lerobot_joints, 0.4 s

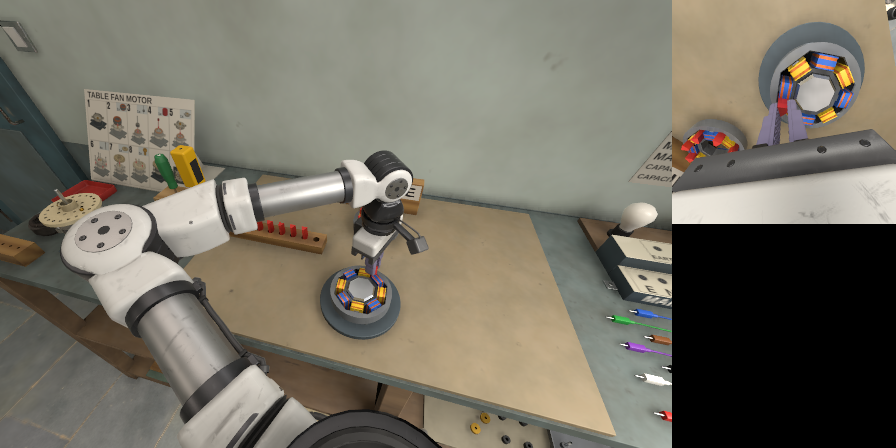R joints -68 101 83 124 77 90 55, 631 33 90, 1 0 -100, -93 37 0, 12. Torso joints 605. Base. Head 14 43. Camera 251 20 552, 71 18 -68, 24 -97 0
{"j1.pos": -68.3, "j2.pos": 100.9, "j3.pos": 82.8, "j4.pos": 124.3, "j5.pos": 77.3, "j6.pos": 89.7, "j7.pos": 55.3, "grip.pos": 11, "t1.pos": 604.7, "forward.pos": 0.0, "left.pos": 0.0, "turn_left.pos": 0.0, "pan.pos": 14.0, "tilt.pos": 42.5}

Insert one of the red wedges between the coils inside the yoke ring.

{"j1.pos": -68.2, "j2.pos": 100.4, "j3.pos": 83.9, "j4.pos": 124.6, "j5.pos": 78.4, "j6.pos": 89.0, "j7.pos": 55.2, "grip.pos": 0, "t1.pos": 604.7, "forward.pos": 0.1, "left.pos": -0.3, "turn_left.pos": 0.0, "pan.pos": 14.0, "tilt.pos": 42.5}
